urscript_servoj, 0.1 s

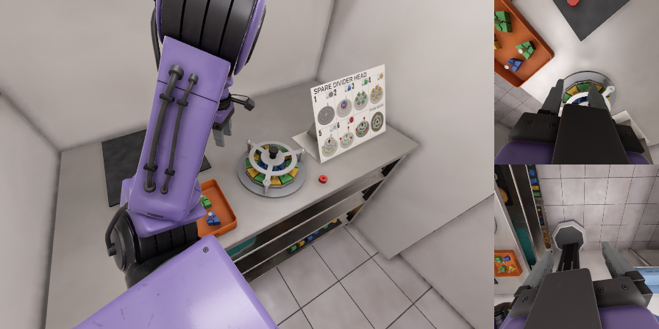R joints 151 45 65 107 -3 -123 99, 388 -170 385, 0 0 -100, 0 -100 0, 94. L joints 152 1 -50 111 43 -61 75, 360 522 184, 1 0 -100, 85 53 1, 49. Torso joints 734. Base. Head 52 48. Camera 99 62 629, 41 53 -74, 79 -62 0
servoj([2.6311, 0.7844, 1.1422, 1.8707, -0.0440, -2.1460, 1.7297]) # right
rq_move(0) # right
servoj([2.6519, 0.0229, -0.8789, 1.9387, 0.7546, -1.0662, 1.3004]) # left
rq_move(123) # left
set_torso([0.734])
set_base([0.000, 0.000, 0.0000])
set_head([0.9064, 0.8375])

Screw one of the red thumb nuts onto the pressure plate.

servoj([2.6314, 0.7833, 1.1425, 1.8702, -0.0439, -2.1460, 1.7301]) # right
servoj([2.6815, 0.0843, -1.0318, 1.9830, 0.7334, -1.0420, 1.2794]) # left
set_base([0.000, 0.000, 0.0004])
